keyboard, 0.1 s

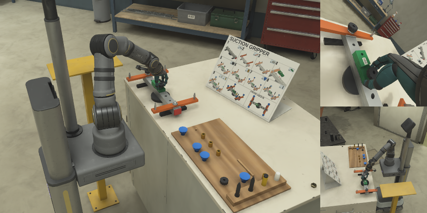R 8 907 1479, -1 100 -2, 57 2 82, 35, tips 13 15 104, 20 63 105, 5 63 105. Base. Camera 1885, 0 57 82, 100 -1 0

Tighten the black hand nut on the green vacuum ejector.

> r1 q8
